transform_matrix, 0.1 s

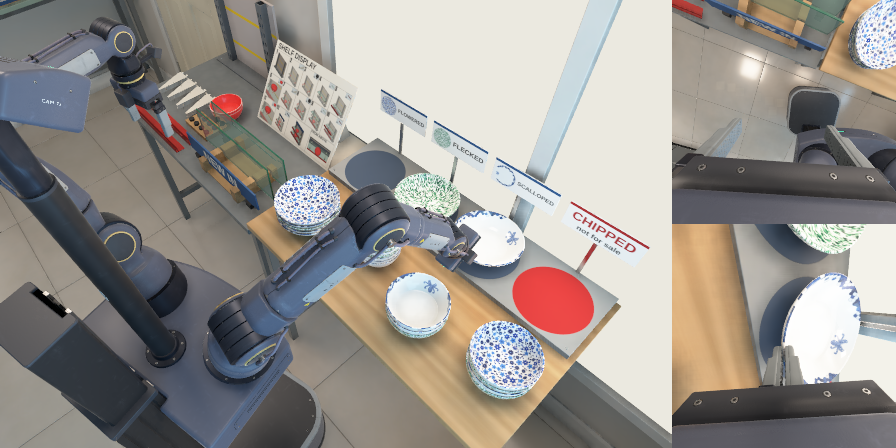R 591 -455 73, 52 -13 -84, 82 -22 53, 3. L 330 307 383, 0 0 -100, 0 -100 0, 110. Base. Camera -150 -604 1084, 50 38 -78, 56 -83 -5
right matrix: 0.256 0.816 0.518 0.591 0.967 -0.218 -0.135 -0.455 0.003 0.535 -0.845 0.073; gripper: 0.003
left matrix: 1.000 0.000 -0.002 0.330 0.000 -1.000 0.000 0.307 -0.002 0.000 -1.000 0.383; gripper: 0.110
base: 0.000 0.000 0.000

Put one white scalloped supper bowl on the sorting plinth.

right matrix: 0.256 0.795 0.549 0.588 0.967 -0.216 -0.138 -0.455 0.008 0.567 -0.824 0.070; gripper: 0.000
left matrix: 1.000 0.000 -0.001 0.329 0.000 -1.000 -0.001 0.307 -0.001 0.001 -1.000 0.383
base: 0.000 0.000 0.001
